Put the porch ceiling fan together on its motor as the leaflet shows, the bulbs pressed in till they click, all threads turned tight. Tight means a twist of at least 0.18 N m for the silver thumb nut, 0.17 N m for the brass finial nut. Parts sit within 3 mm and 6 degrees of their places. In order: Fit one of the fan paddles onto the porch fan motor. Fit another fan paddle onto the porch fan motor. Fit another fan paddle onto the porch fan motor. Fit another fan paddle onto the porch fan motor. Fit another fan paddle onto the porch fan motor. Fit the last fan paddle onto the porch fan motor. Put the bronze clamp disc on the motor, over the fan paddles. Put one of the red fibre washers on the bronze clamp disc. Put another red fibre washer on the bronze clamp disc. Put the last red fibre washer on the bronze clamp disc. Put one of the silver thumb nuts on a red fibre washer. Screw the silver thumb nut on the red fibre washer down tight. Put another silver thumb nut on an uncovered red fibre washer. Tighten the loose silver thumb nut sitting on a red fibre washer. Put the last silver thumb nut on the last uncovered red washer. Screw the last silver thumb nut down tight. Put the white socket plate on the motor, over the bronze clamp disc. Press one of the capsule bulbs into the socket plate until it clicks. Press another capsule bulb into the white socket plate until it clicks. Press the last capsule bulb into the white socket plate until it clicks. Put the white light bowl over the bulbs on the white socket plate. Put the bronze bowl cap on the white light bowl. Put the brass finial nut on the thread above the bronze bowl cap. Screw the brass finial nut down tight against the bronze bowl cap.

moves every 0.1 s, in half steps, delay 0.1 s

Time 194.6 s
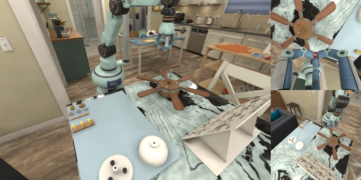C535 R544559431500600500410500457012t500485632i511507632m488506632e476504485

B501515499
hold
hold
hold
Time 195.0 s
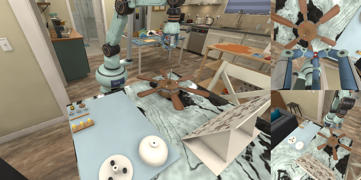C535 R551560435499600500409499458012t500485632i511507632m488506632e483504488

hold
hold
hold
Rt500503498i497497497m503498498
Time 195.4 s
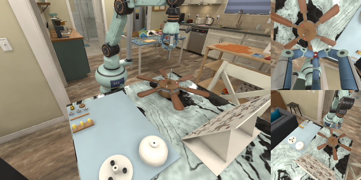C535 R550559434500600500409500458012t500485632i511507632m488506632e482504488

hold
hold
R508532500
R516566500
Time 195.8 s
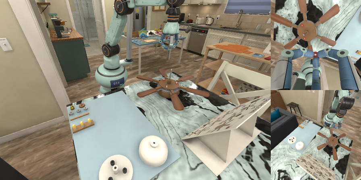C535 R550559434500600500409500458012t500485632i512507632m488506632e482504488

R523594500
R525608500
R521612501
R515604500
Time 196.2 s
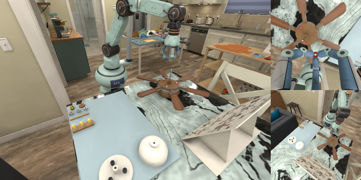C535 R554579434499600500409499458012t500485632i512507632m488506632e486507486

R506598500
R502594500
R501590498
R500586500
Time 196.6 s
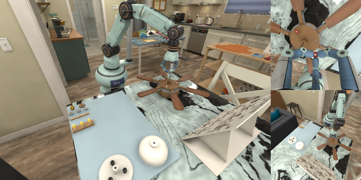C535 R556601434499600500409500458012t500485632i512506632m488506632e490511483

R500574500
R500556500
R500530500
hold
